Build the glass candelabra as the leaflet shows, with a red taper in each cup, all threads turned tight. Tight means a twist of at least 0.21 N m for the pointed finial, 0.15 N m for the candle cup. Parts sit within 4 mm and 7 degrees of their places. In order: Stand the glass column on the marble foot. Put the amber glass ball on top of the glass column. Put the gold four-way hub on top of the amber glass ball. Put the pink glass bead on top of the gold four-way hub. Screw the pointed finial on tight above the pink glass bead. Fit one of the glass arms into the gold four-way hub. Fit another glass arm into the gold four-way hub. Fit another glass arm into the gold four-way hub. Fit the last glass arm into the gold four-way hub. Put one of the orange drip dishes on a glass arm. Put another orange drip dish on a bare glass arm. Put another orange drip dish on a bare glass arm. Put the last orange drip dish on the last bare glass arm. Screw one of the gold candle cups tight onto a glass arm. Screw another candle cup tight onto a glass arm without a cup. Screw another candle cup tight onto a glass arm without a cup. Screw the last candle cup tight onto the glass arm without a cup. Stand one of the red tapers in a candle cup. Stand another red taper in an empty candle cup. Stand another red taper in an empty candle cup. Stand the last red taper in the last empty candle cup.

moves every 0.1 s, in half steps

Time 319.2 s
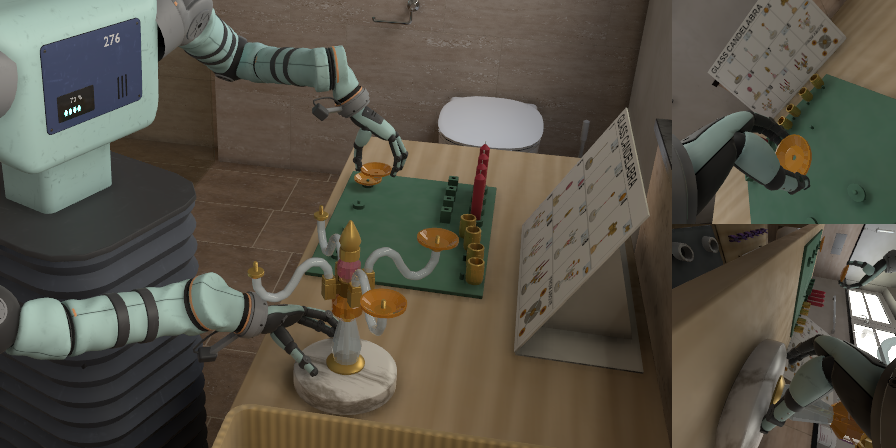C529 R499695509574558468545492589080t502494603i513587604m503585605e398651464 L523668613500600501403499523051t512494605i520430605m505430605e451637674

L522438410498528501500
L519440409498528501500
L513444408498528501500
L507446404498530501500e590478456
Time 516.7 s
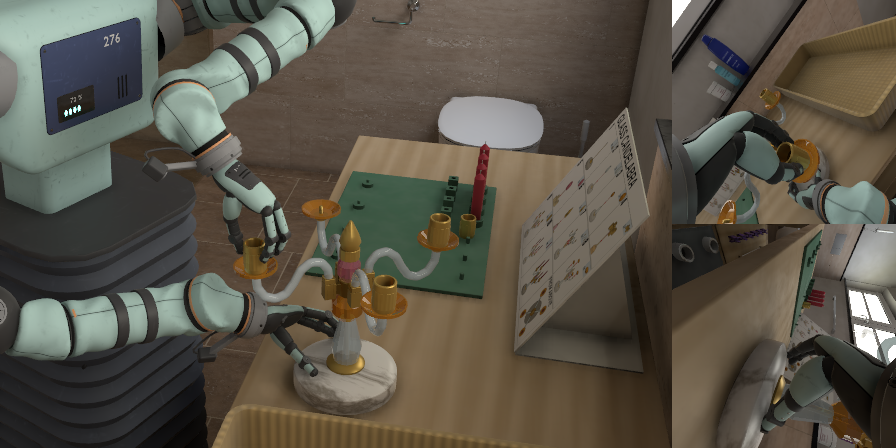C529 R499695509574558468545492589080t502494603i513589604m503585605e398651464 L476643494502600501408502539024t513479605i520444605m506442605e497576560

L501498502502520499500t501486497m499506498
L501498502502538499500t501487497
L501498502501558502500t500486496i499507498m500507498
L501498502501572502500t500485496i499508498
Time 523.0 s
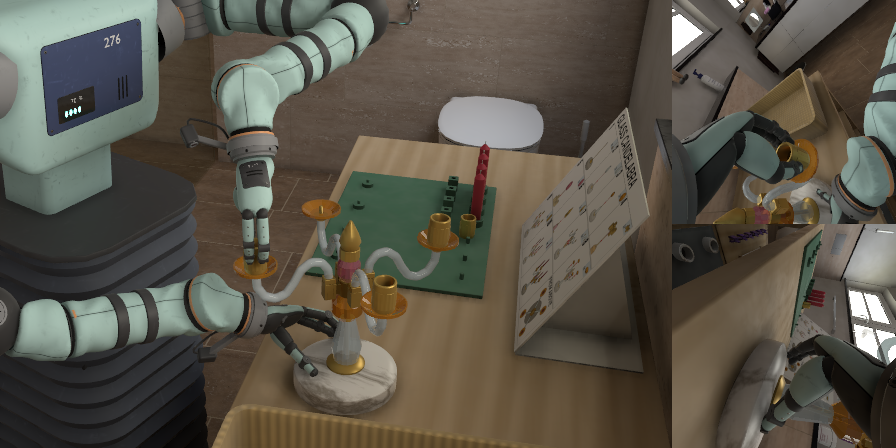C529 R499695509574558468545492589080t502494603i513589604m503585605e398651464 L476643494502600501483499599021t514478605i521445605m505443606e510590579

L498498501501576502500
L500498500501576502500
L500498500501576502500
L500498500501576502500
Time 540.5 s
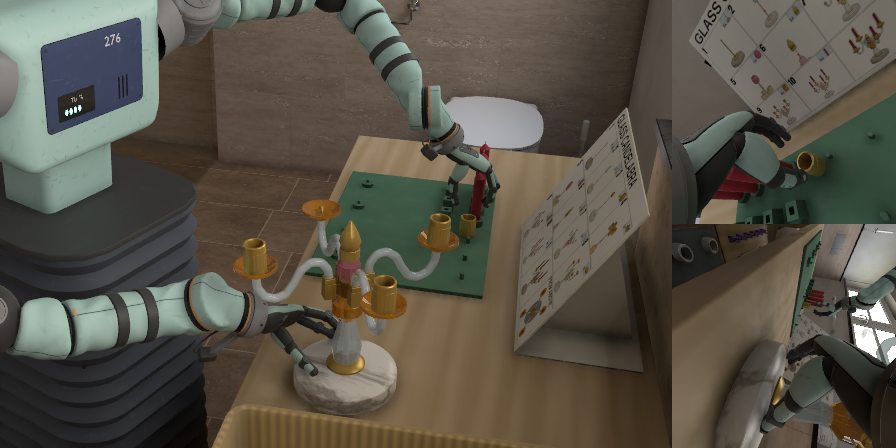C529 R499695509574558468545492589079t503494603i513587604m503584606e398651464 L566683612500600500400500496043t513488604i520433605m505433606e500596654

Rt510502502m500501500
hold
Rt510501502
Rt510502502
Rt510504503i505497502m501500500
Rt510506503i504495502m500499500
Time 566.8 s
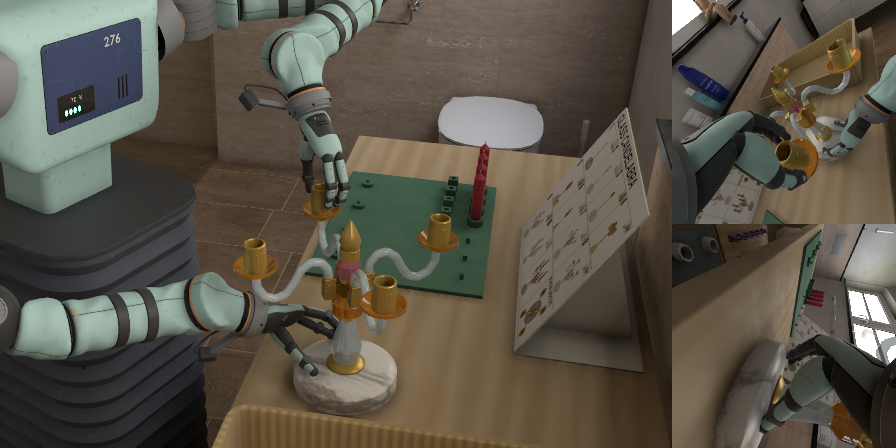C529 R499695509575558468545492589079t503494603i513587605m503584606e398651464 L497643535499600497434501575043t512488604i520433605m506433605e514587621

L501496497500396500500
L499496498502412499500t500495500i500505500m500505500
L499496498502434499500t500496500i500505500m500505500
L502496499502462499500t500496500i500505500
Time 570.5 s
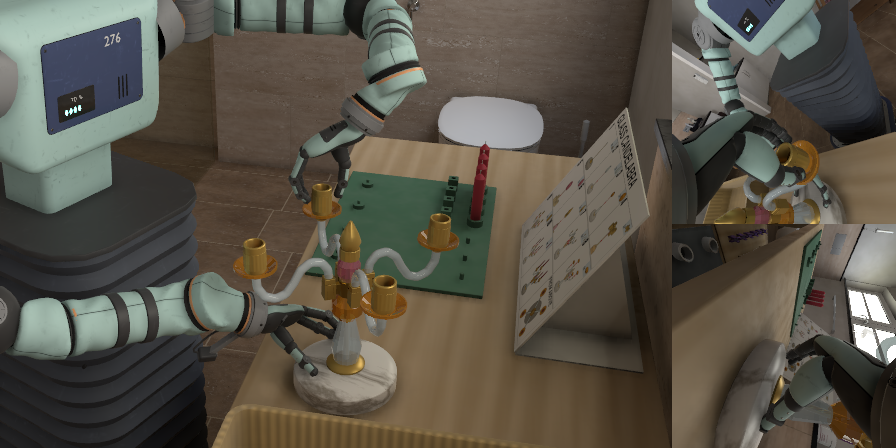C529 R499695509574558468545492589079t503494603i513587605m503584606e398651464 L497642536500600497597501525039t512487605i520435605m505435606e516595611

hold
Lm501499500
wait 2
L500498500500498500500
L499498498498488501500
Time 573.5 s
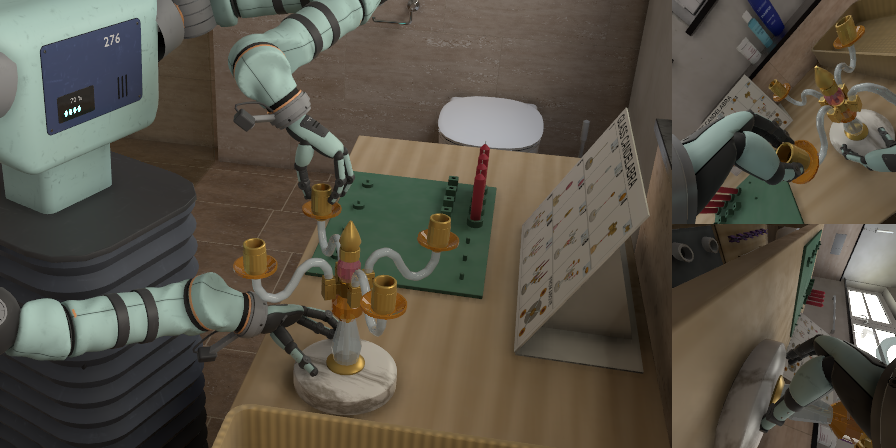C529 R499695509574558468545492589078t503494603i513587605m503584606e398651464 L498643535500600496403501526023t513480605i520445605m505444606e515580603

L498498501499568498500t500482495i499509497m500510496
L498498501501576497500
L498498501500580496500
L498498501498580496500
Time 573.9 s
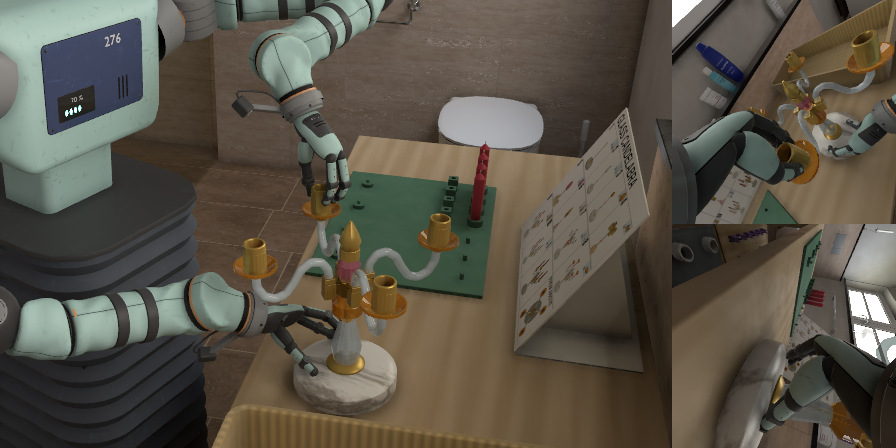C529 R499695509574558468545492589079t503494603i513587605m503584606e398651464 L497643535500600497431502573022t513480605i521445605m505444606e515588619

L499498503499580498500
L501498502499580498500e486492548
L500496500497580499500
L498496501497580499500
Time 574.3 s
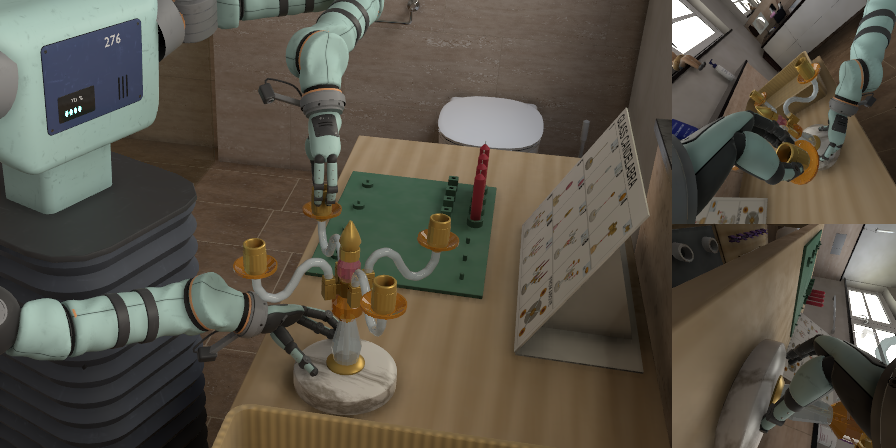C529 R499695509574558468545492589079t503494603i513587605m503584606e398651464 L497643535500600497485503599022t513479605i521445605m505444606e512587630

L499498503499578498500
L500496500499578498500
L500496500499580498500
L498496501499580498500
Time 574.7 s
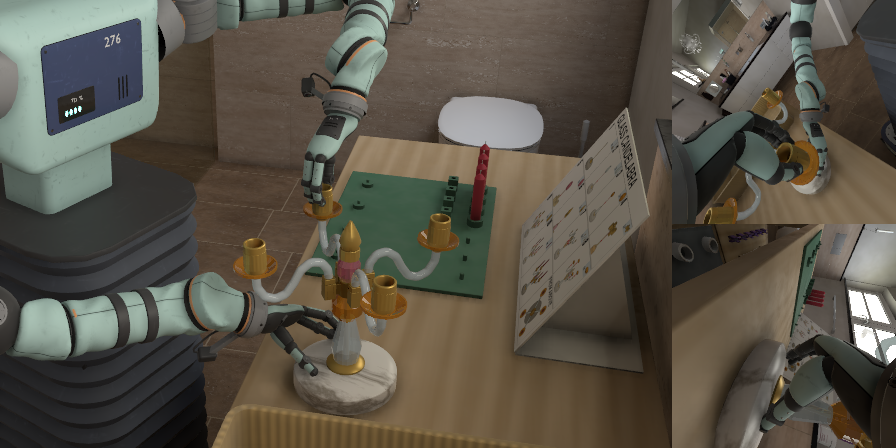C529 R499695509574558468545492589079t503494603i513587605m503584606e398651464 L497643535501600496544503590022t513479604i521445605m505444606e513589629

L498498501501580497500
L500498500501578497500
L498498501501578497500
L498498501501568497500
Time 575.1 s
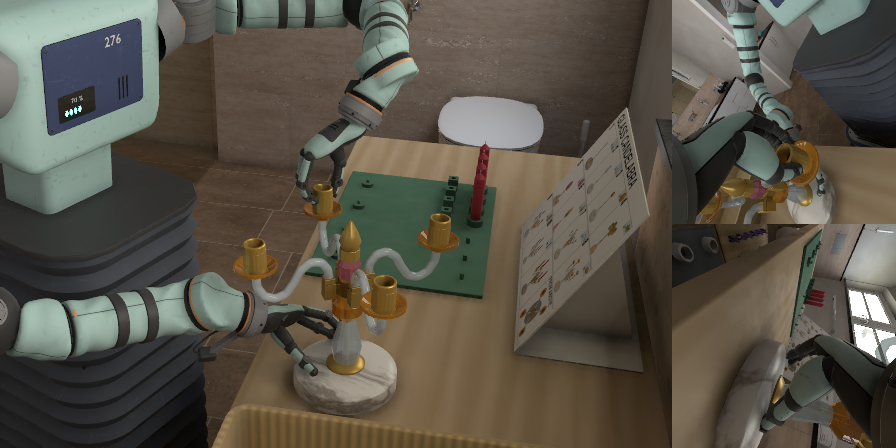C529 R499695509574558468545492589079t503494603i513587605m503584606e398651464 L497643536500600496587502549022t512479604i521445605m505444606e515594618

L500498500501552497500t501484496i498508498
L500496500502532499500t500493498i499503499m500504498
L498498501500514500500t500501500i500499500m500499500
L498498501
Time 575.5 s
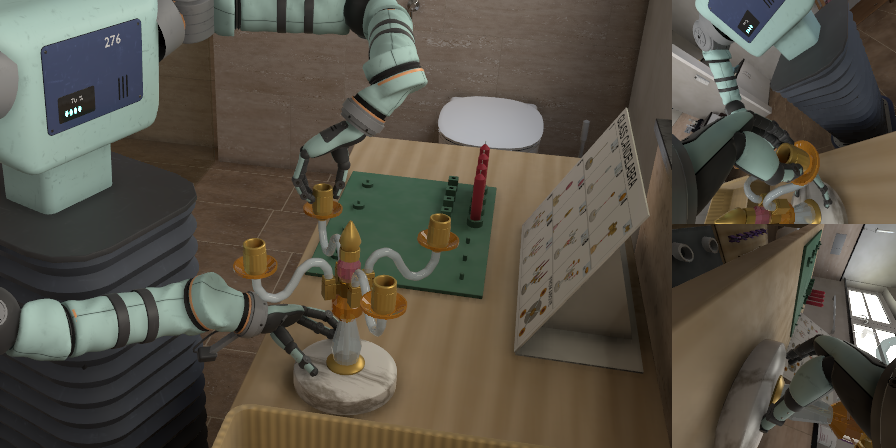C529 R499695509574558468545492589079t503494603i513587605m503584606e398651464 L497643536500600496597501524024t512481604i520445605m505443606e516595612

Lt500501500i500498500m500498500
Lt500501500i500498500m500498500
Lt500503500i500496500m500496500
Lt500508500i500490500m500491500
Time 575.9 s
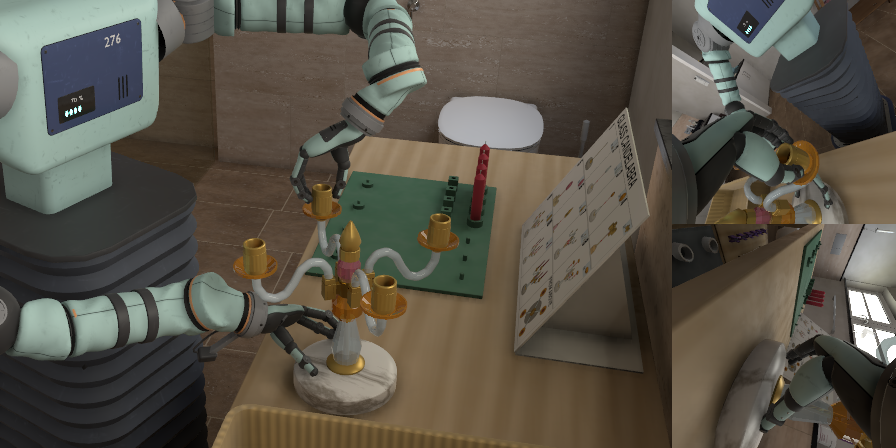C529 R499695509574558468545492589079t503494603i513587605m503584606e398651464 L497642536500600496597501524030t512483605i521441605m505439606e516595612

hold
Lt501505500
Lm500498499
hold
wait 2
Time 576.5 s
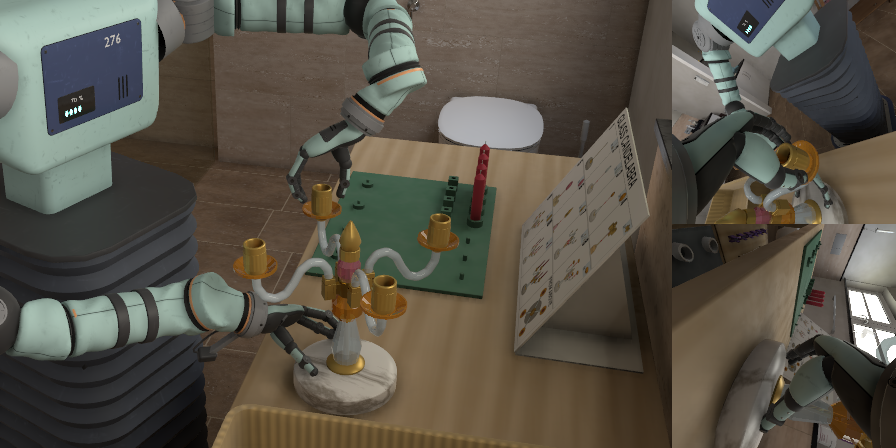C529 R499695509574558468545492589079t503494603i513587605m503584606e398651464 L497642536500600496597501524044t513489605i520433605m505432605e516595612

L501498497500486500500
L501500497501468502500
L499500498502438504500t500499500
L499498498502410504500
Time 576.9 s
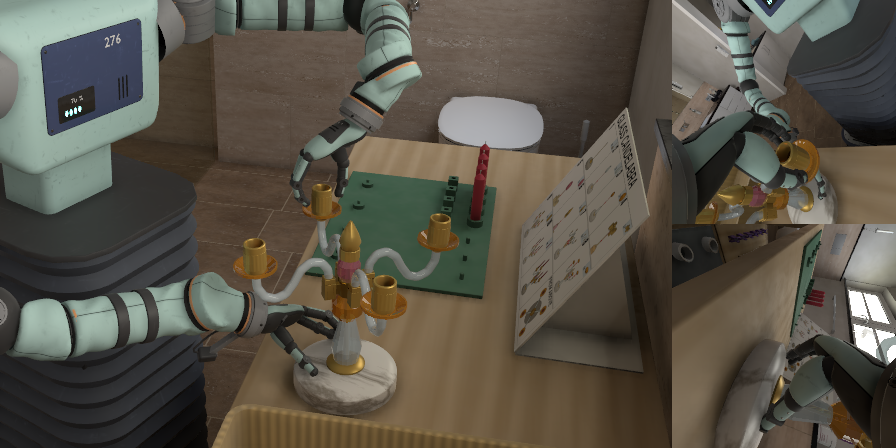C529 R499695509574558468545492589079t503494603i513587605m503584606e398651464 L497643535500600497583502556044t513489605i520433605m505432605e515595617

L500498500499396503500e486468570
L500498500499394503500
L497496499499398503500
L497496499499402503500
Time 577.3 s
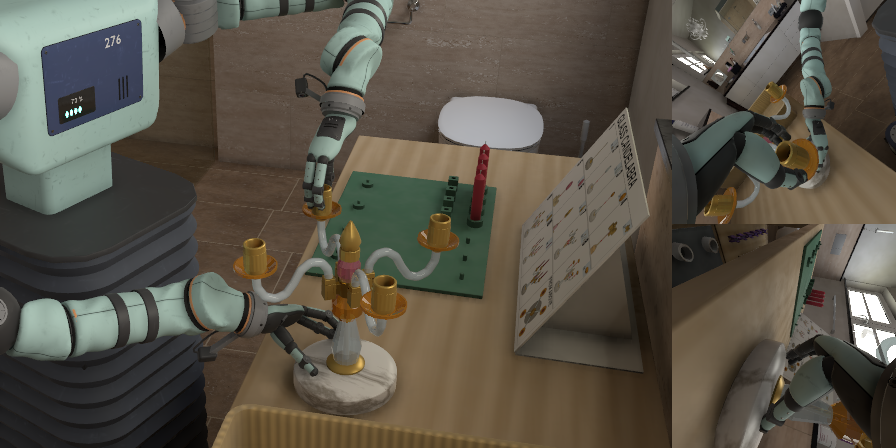C529 R499695509574558468545492589079t503494603i513587605m503584606e398651463 L497643536500600498519502598043t513488605i520433605m505432605e512587629

L497498499499404503500
L499498498499402503500
L500496496497396504500
L502494495498394501500t500499500i500501500m500501500
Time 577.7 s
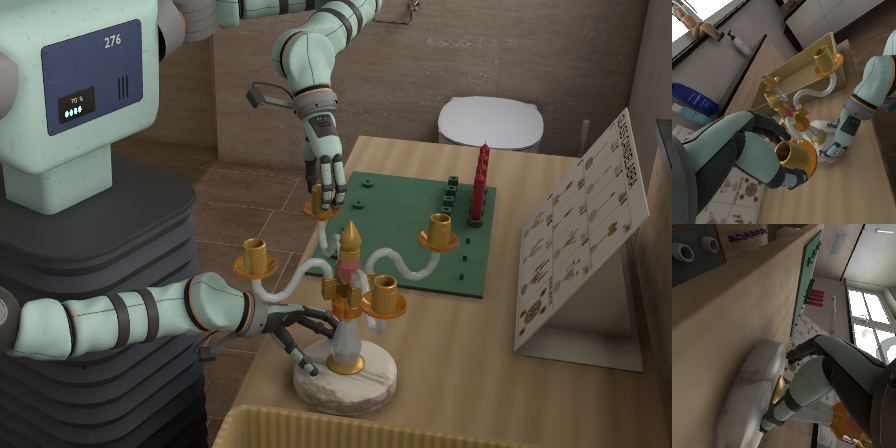C529 R499695509574558468545492589079t503494603i513587605m503584606e398651463 L497643535498600497445501584043t513488605i520433605m505432605e513585626

L501496497500394500500t500495500i500505500m500505500
L501496497501394502500
L501496497500408500500t500495500i499505500m500505500
L501496497502428499500t500496500i499505500m500504500
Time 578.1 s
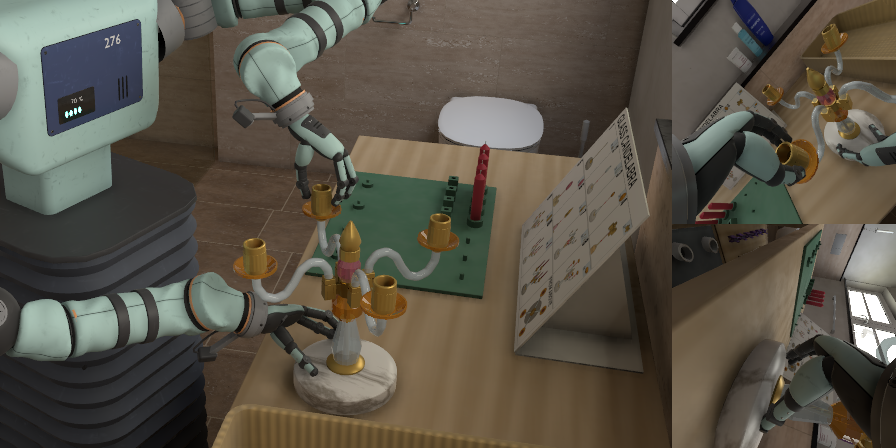C529 R499695509574558468545492589079t503494603i513587605m503584606e398651463 L498643535499600495404500527033t513484605i520438605m505438605e515580606

L500496500504456498500t500496500i500505500m500504500
Lt500496500i500505500m500504500
Lt500495500i500505500m500504500
Lt500498500i500505500m500504500
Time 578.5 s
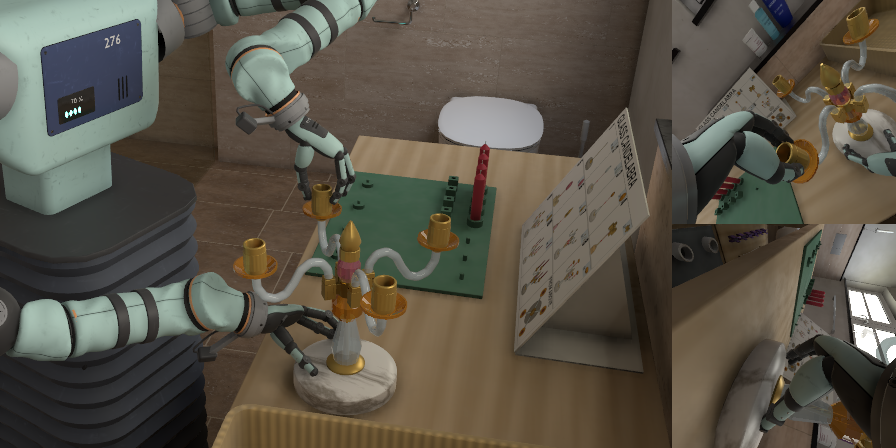C529 R499695509574558468545492589079t503494603i513587605m503584606e398651463 L498643535500600496401500514025t513480605i520443606m505442605e514576599

L500498500500502500500i500501500m501500500
Lt500491498i499503499m500502499
L500498500500514500500t501484496i499506498m500505498
L500498500499532498500t501481494i499509497m499508497
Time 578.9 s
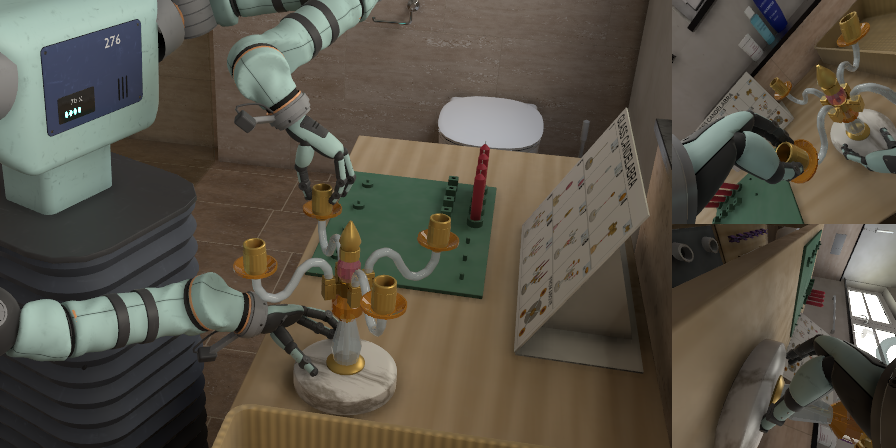C529 R499695509574558468545492589078t503494603i513587605m503584606e398651463 L498643535500600496402500522023t513479605i520444605m505442605e514577600

L500498500499552498500
L500498500499568498500i499510497m500509497
L498498501501578497500
L498498501499580498500t501482495
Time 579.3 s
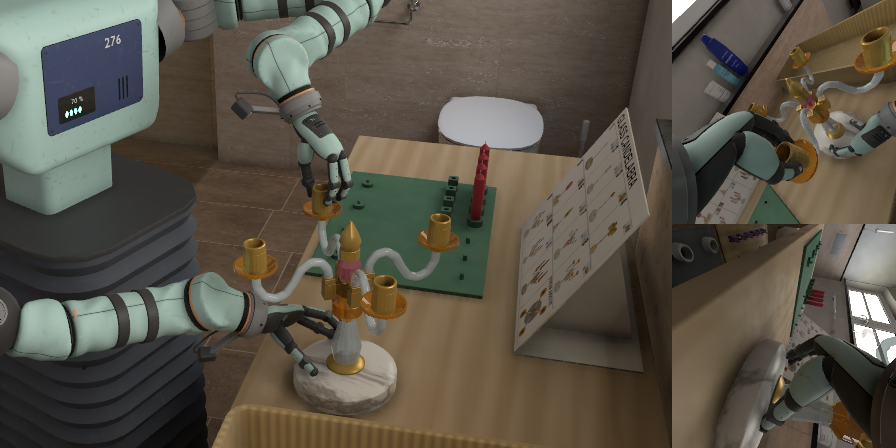C529 R499695509574558468545492589079t503494603i513587605m503584606e398651463 L497643535500600497426501568022t513478604i521444605m505443605e515585615

L500498500499580498500
L500498500498580496500e486502561
L500498500496580497500
L498498501499580498500
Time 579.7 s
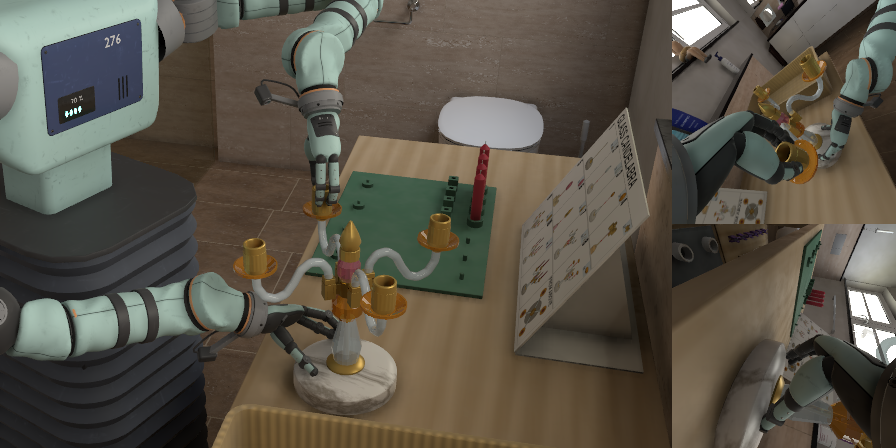C529 R499695509574558468545492589079t503494603i513587605m503584606e398651463 L497643535500600497478503598022t513478604i521444605m505443605e513586628

L500498500499578498500
L500496500499578498500
L500496500499580498500
L499498498500580500500
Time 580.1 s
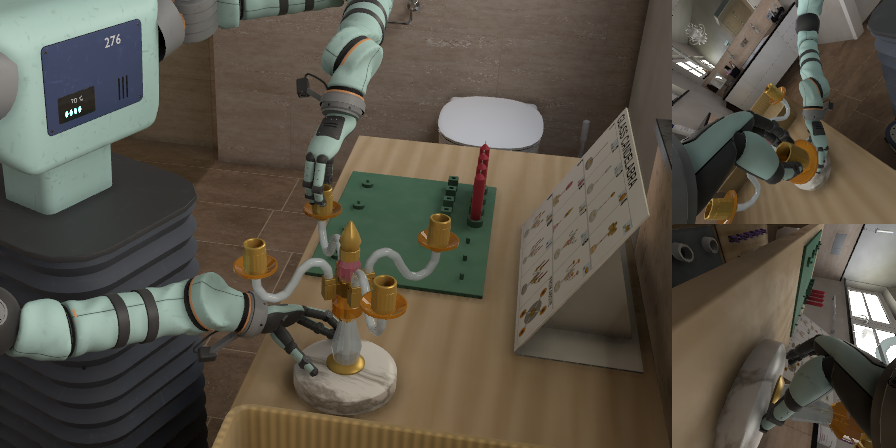C529 R499695509574558468545492589079t503494603i513587605m503584606e398651463 L497643536501600497537503593022t513478604i521444605m505443605e512586629

L499498498500580500500
L498498501499580498500
L498498501499580498500
L499498498501578497500
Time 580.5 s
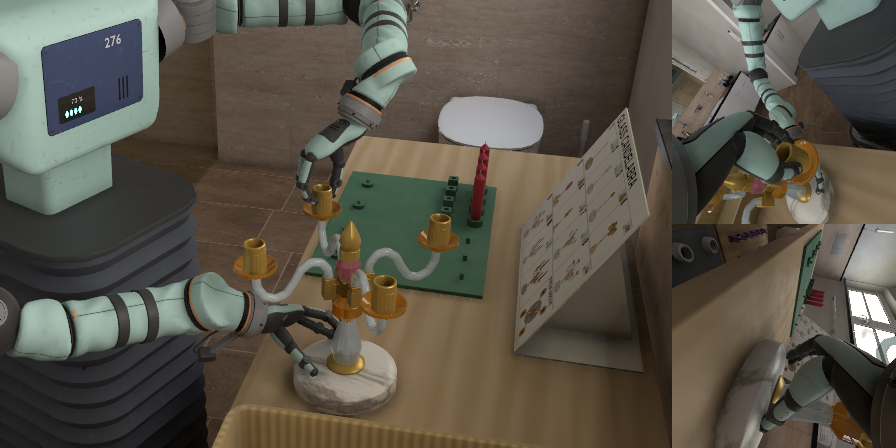C529 R499695509574558468545492589079t503494603i513587605m503584606e398651463 L497643536499600496584503555022t513478604i521444605m505442605e515593621

L499496498501568497500
L498496501501552497500t502484496i498509498m500508498
L498498501501532497500t501493498i499504499m500504499
L499498498502514499500t500500499i500499500m500500499
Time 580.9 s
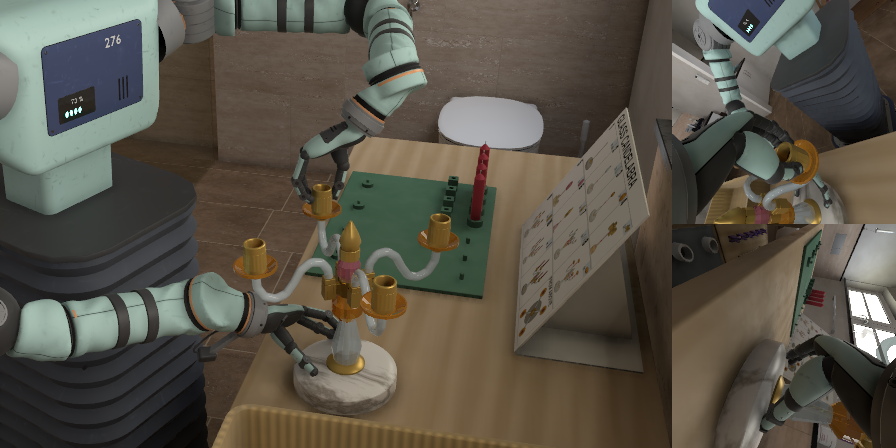C529 R499695509574558468545492589079t503494603i513587605m503584606e398651463 L497643536500600496597501524023t513479604i520444605m505442605e516595612

L500498500t500501500m500499500
Lt499501500i500498500m500498500
Lt500501500i500498500m500498500
Lt500503500i500496500m500496500
Lt500508500i500491500m500491500
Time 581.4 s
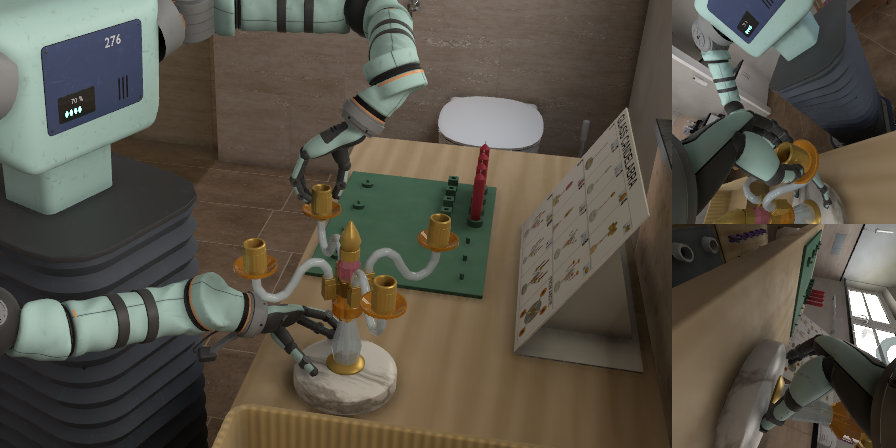C529 R499695509574558468545492589079t503494603i513587605m503584606e398651463 L498643536500600497597501523031t513482604i521440605m505438605e516594611

Lm500493500
Lm500496500
hold
hold
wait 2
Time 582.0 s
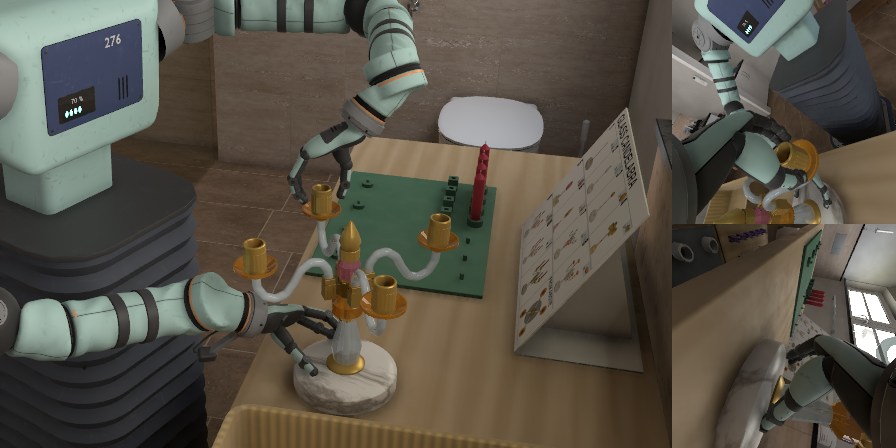C529 R499695509574558468545492589079t503494603i513587605m503584606e398651463 L498643536500600497597501523043t513489604i521433605m505433605e516594611

L497498499498486501500
L497498499498468501500
L498498501499438503500
L498498501500408504500e489480571
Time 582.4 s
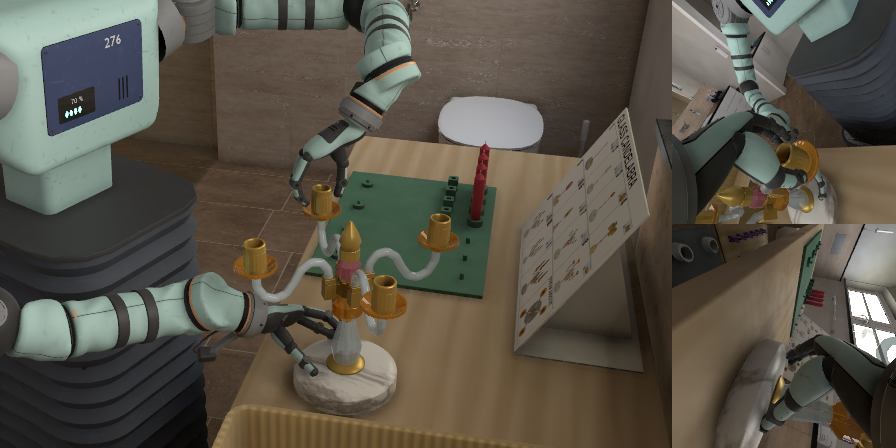C529 R499695509574558468545492589079t503494603i513587605m503584606e398651463 L497643536500600497583502556043t513489604i521433605m505433605e515594618

L500498500500396504500
L500498500499394503500
L499498498499398503500
L496496497500404504500
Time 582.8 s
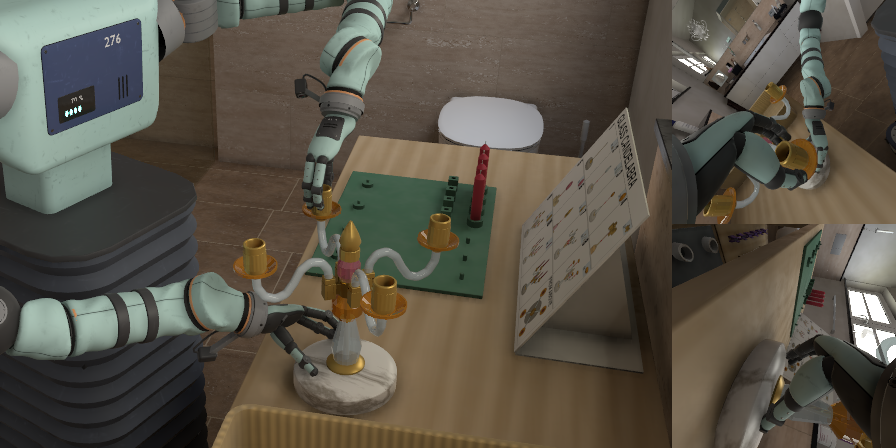C529 R499695509574558468545492589079t503494603i513587605m503584606e398651463 L497643536500600498519502598043t513489604i521433605m505433605e512586629

L496496497500406504500
L499498498499404503500
L501496497497400504500
L503496496499396503500t500499500i499501500
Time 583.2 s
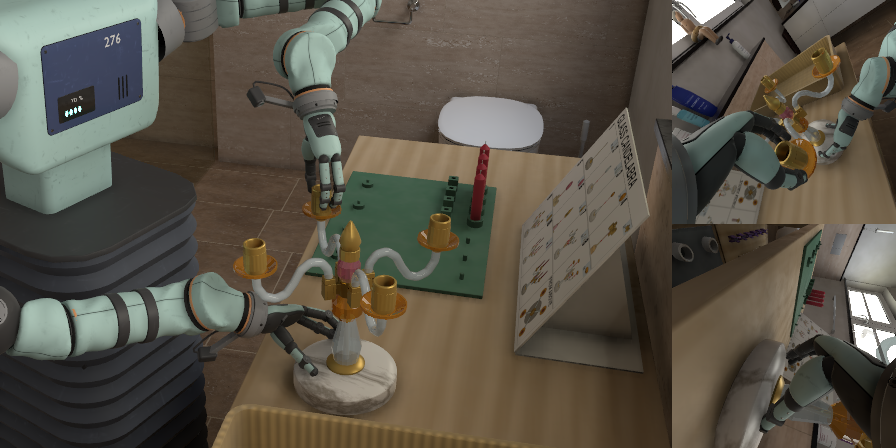C529 R499695509574558468545492589079t503494603i513587605m503584606e398651463 L497643536498600497448502585043t513489604i521433605m505433605e513584626

L502496495501394502500t500494500i499505500m500505500
L500496496501394502500
L501496497502406499500i500505500m500505500
L502496499502426499500t500496500i500505500m500505500
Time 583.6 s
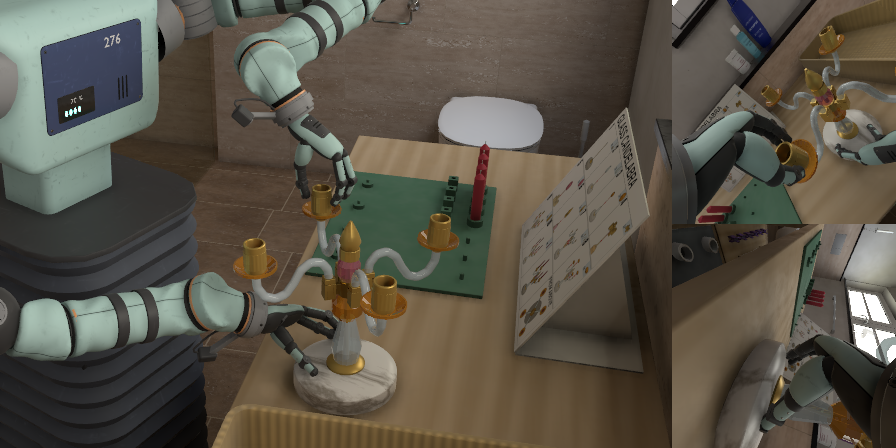C529 R499695509574558468545492589079t503494603i513587605m503584606e398651464 L497643535498600495404500528033t513483604i520438605m505438605e515580606

L500496500502454499500t500496500i500505500m500505500
Lt500496500i500505500m500505500
L501498502502496499500t500496500i500505500m500505500
Lt500501500m500501500
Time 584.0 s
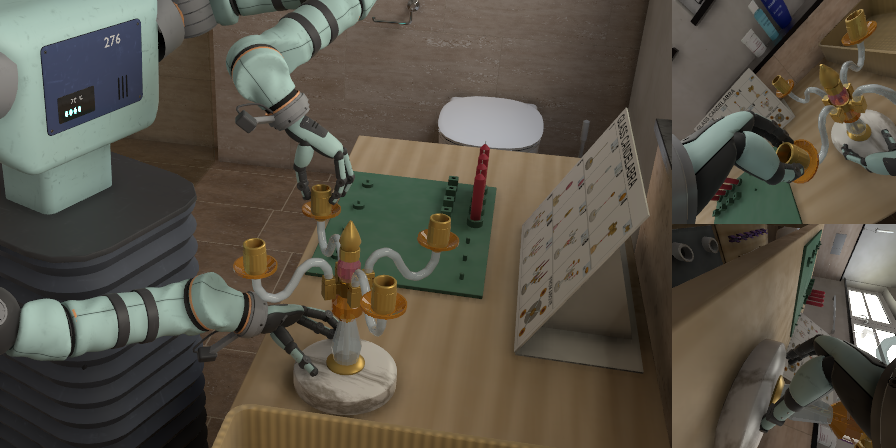C529 R499695509574558468545492589079t503494603i513587605m503584606e398651464 L497643535499600495401500514026t513481605i520444606m505443606e514576599

Lt500490497i499505498m500504498
L500498500502502499500t501479494i499509497m499509496
L500498500502512499500t502476493i499510497m499510496
L500498500499528498500t502482495i499508498m500508497
L500498500499548498500t502482495i498510497m500509497
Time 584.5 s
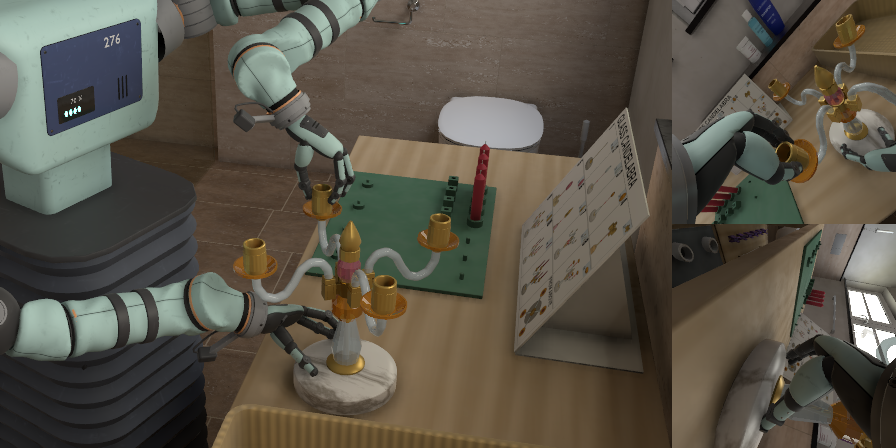C529 R499695509574558468545492589078t503494603i513587605m503584606e398651464 L497643535500600496403501525022t513478604i520444605m505443605e514578602

L498498501499566498500t502480494m500510497
L498498501499574498500t501478492i498512496m500511496
L500498500498578496500t501475491i498513496m500512495
L500498500498578496500e489512575
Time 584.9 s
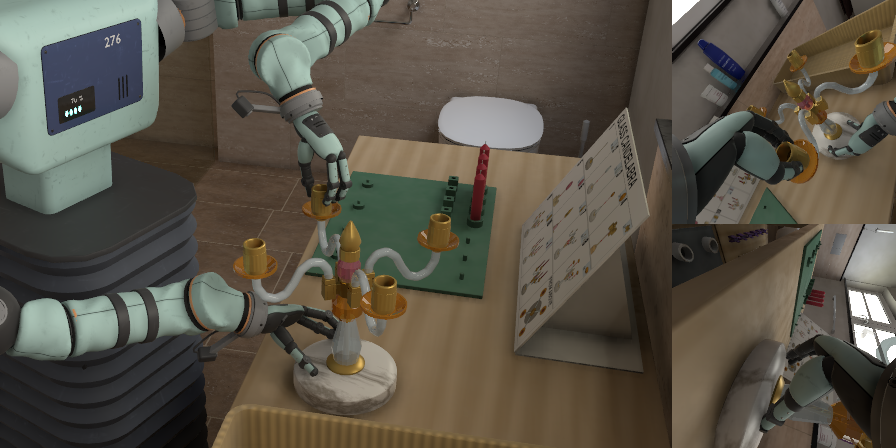C529 R499695509574558468545492589079t503494603i513587605m503584606e398651463 L497643535499600496429502571022t514478604i520444605m505444605e515585619

L498498501498578496500
L498498501499576498500
L500498500499576498500
L500498500499578498500
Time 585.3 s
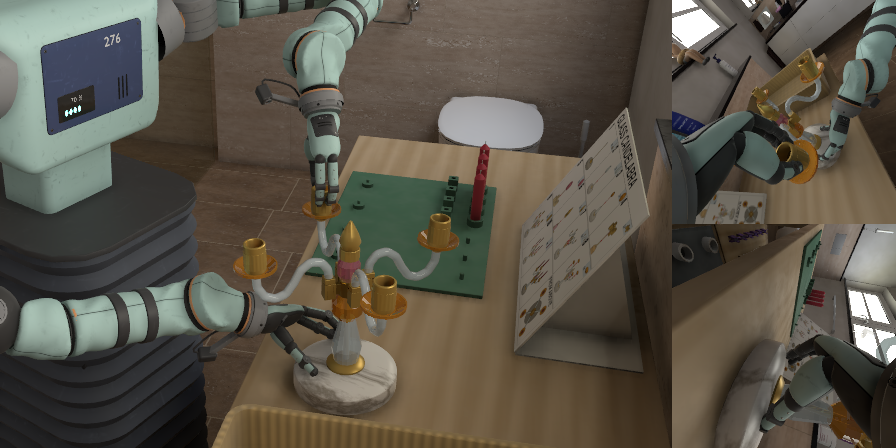C529 R499695509574558468545492589079t503494603i513587605m503584606e398651464 L497643535500600497480503598022t514478604i519444605m505444605e512585629

L500498500499578498500
L500498500497576499500
L500498500499576498500
L499498498499576498500
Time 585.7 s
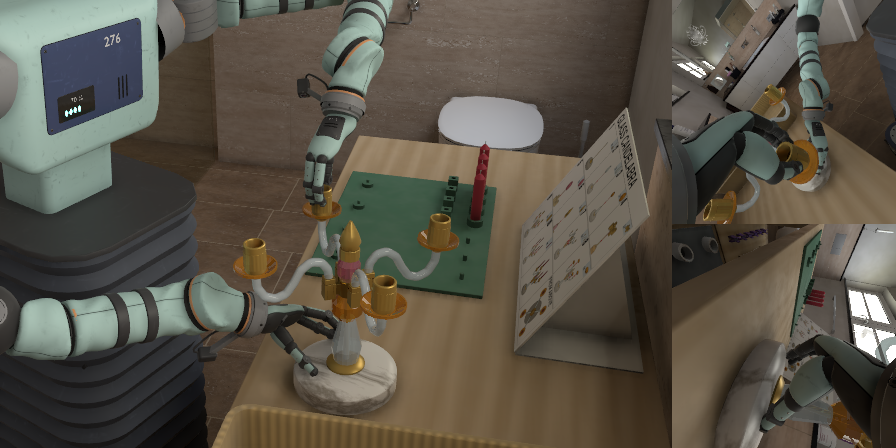C529 R499695509574558468545492589079t503494603i513587605m503584606e398651464 L497643536500600496538503593022t514478604i519444605m505443605e512586629

L499496498499576498500
L498498501499570498500
L498498501499562498500
L500498500501554497500
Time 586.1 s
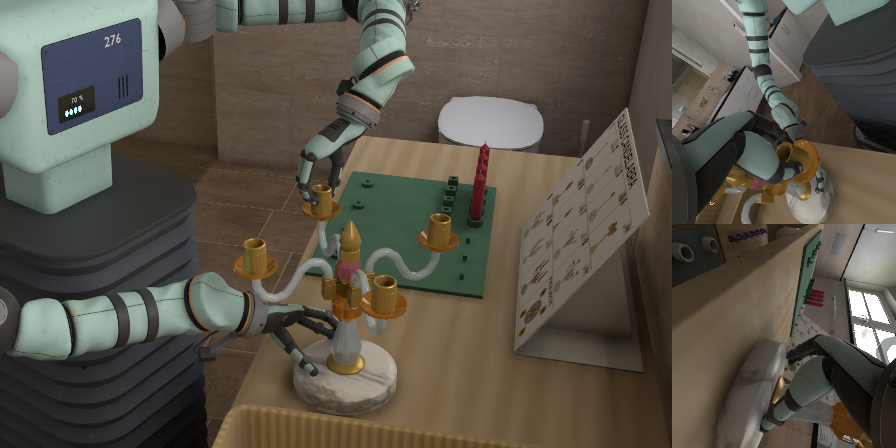C529 R499695509574558468545492589079t503494603i513587605m503584606e398651464 L497643536499600496580503560022t513478604i519444605m505443605e515592621

L500498500501546497500
L497498499499538498500
L498498501499532498500
L498498501501528497500
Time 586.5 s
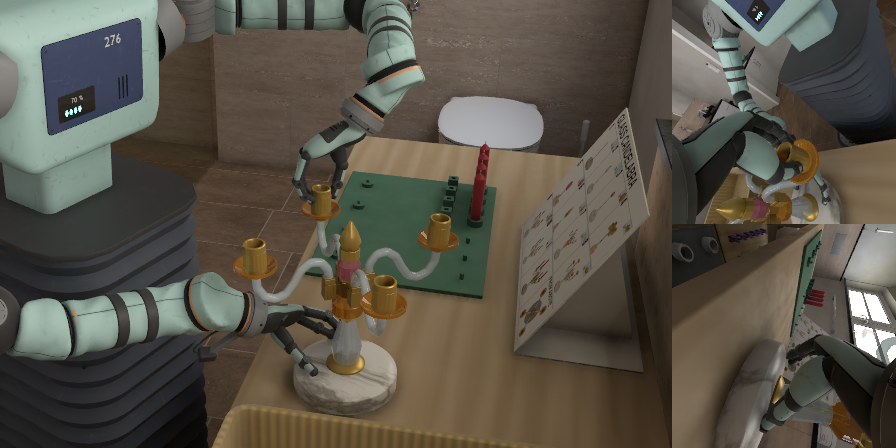C529 R499695509574558468545492589079t503494603i513587605m503584606e398651464 L497643536499600495594502533022t513478604i519444605m505443605e516594614

L500498500502520499500t500475491
L500496500500512500500
hold
hold
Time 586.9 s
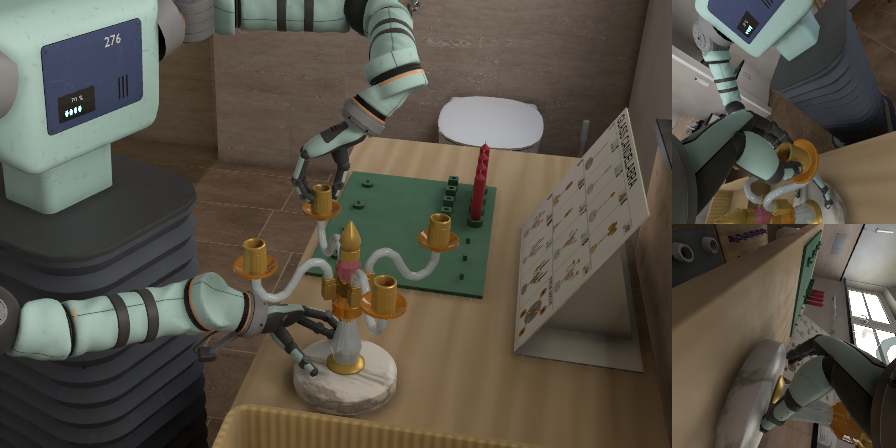C529 R499695509574558468545492589079t503494603i513587605m503584606e398651464 L497643536499600496597502523022t513478604i519444605m505443605e516594612

hold
L497498499
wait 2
Lt500477492i499513496
Lt500488497i500506498m500506498
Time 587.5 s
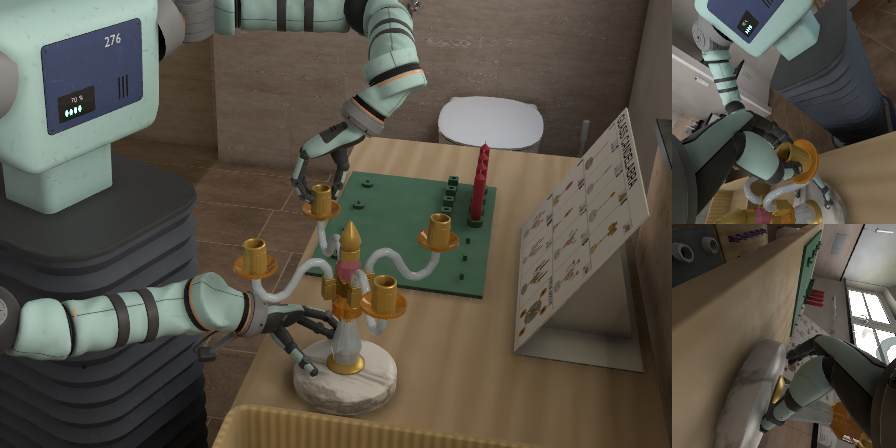C529 R499695509574558468545492589079t503494603i513587605m503584606e398651464 L497643536499600496597502524022t513478604i520444605m505443605e516594612

Lt500501500i499500500m500500501
Li499499500m500499500
Lt500501500i499498500m500498500
L500498500t500501500i500498500m500498499
Lt500503500i500497500m500497500
Lt500509500i500492500m500492500
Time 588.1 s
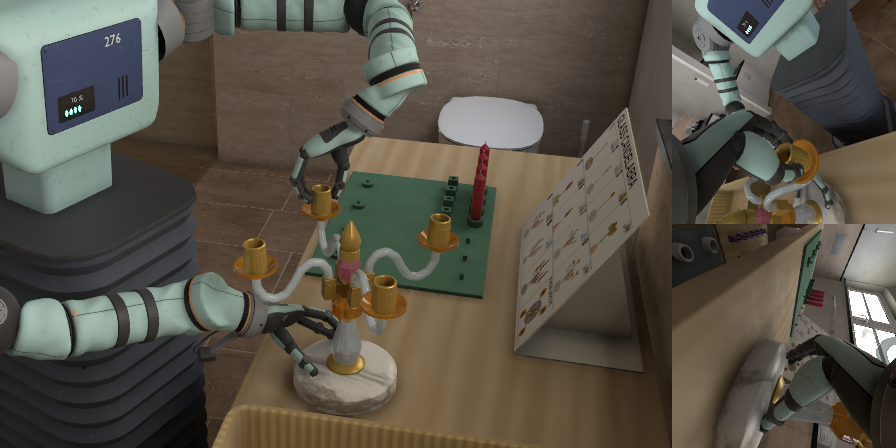C529 R499695509574558468545492589079t503494603i513587605m503584606e398651464 L497643536499600496597502524028t513481604i519441605m505440605e516594612

Lt500507500
Li501495500m501496500
Lt500501500
hold
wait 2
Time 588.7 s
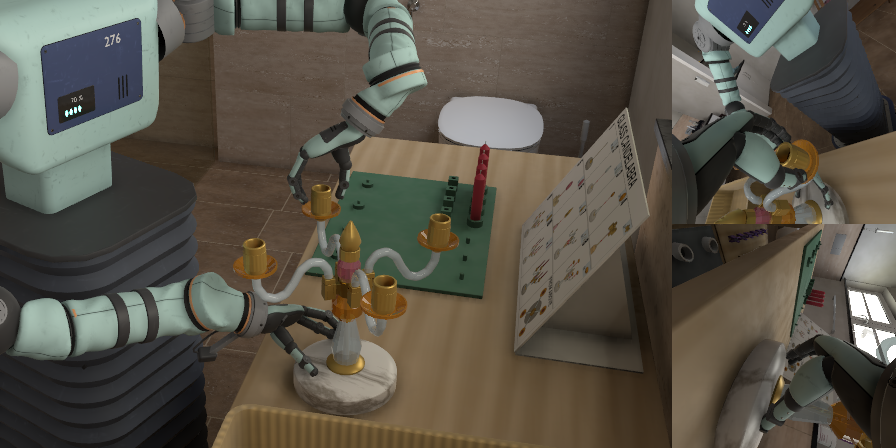C529 R499695509574558468545492589079t503494603i513587605m503584606e398651464 L497643536499600496597502523041t513488605i520434605m506434605e516594612

L497498499502486499500t500501500i500499500m500499500
L497498499502468499500e498490523
L500498500500442500500
L500498500499418503500
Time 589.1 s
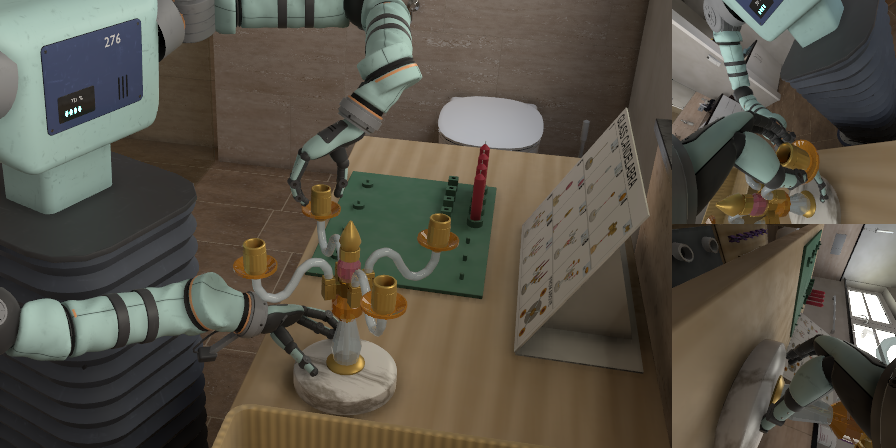C529 R499695509574558468545492589079t503494603i513587605m503584606e398651464 L497643535501600497588501547043t513489605i520433605m506433605e515592617

L500498500500408504500
L499498498499406503500t500497500i500503500m500503500
L499498498497404504500t500495500i500505500m500505500
L497498499497408504500t500495500i500505500m500505500
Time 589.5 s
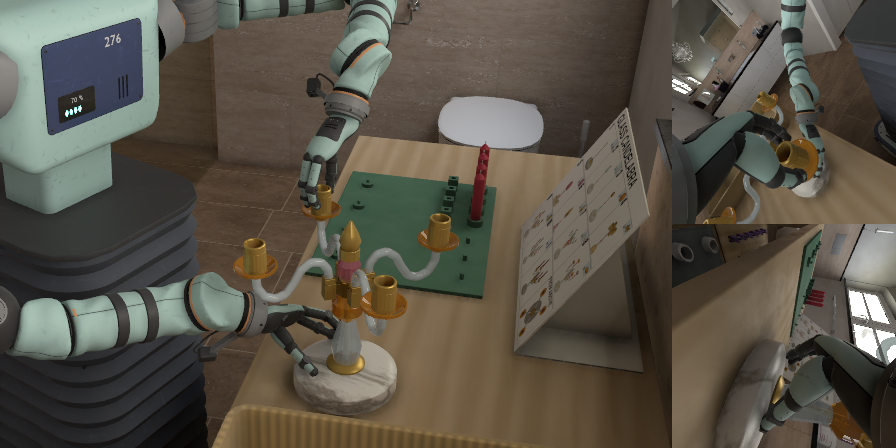C529 R499695509574558468545492589079t503494603i513587605m503584606e398651464 L497643535501600497536502593039t513487605i520435605m506435605e513586629

L496498497499424503500t500495500i500505500m500505500
L498496496499444503500t500496500i500505500m500505500
L499496498498468501500t500496500i500506500m500505500
Lt500496500i500506500m500506500
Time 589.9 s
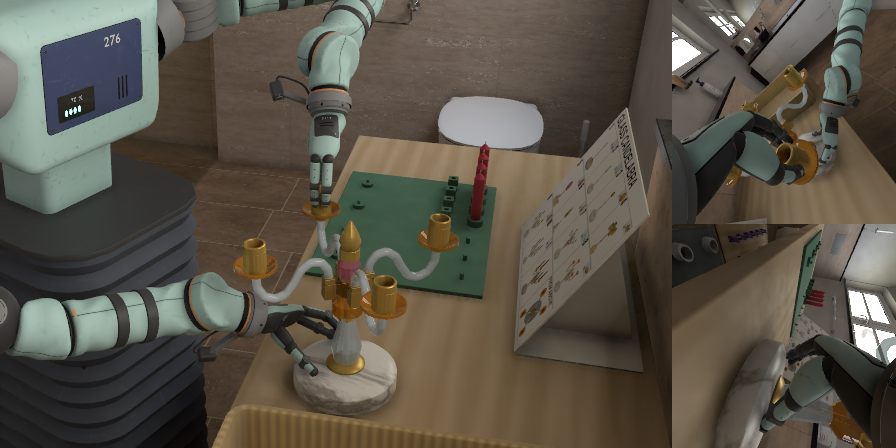C529 R499695509574558468545492589079t503494603i513587605m503584606e398651464 L497643535500600497493503600027t513482605i520442605m506441606e512583630

Lt500495500i500506500m500503500
L500500500500502500500t500499500i500502500
Lt501490497i499505498m499506497
L500498500500504500500t502480494i498509497m499510496
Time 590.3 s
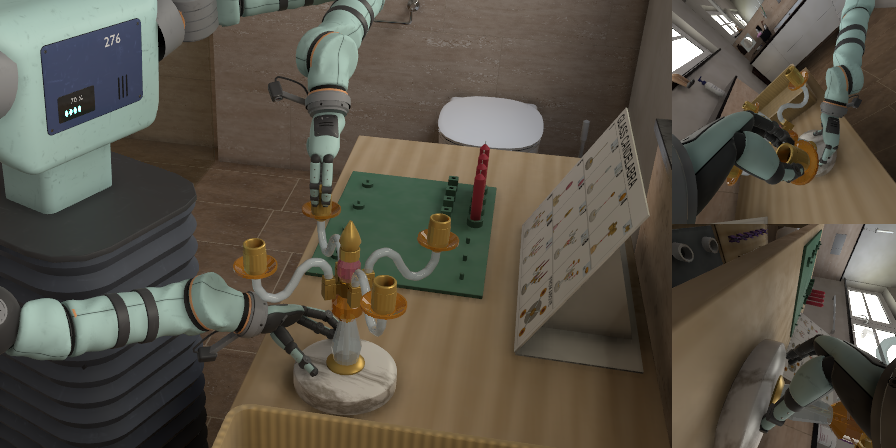C529 R499695509574558468545492589079t503494603i513587605m503584606e398651464 L497643535500600496493504600024t513480605i520445606m506443606e512583630

L500498500500518500500t502479494i498510497m499511496
L500498500501534497500t501482494i499509497m500510496
L500498500501552497500i499509497
L498500501501564497500t499482495
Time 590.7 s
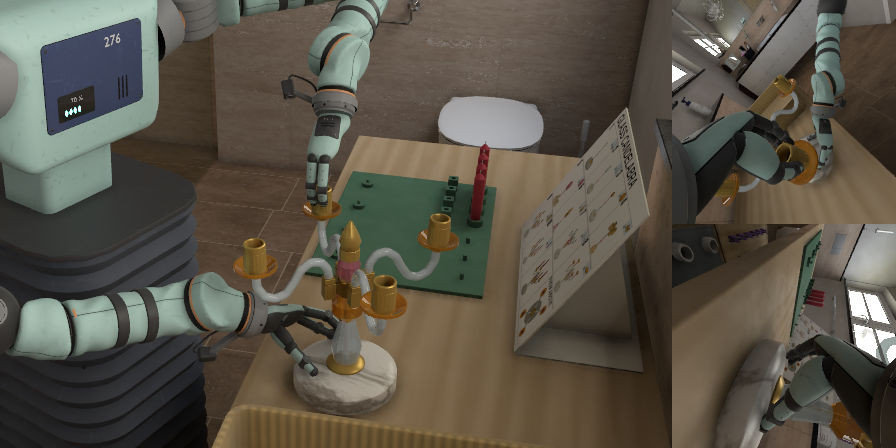C529 R499695509574558468545492589079t503494603i513587605m503584606e398651464 L497643535500600497518503598022t514478604i520445605m505444605e512583630

L500498500499570498500t499480494i498511497m500510496
L500498500499570498500t499483495i498509498m500509497
L497498499499564498500t499480493i498510497m500510496
L497498499501556497500t498478492i498511496m500511495
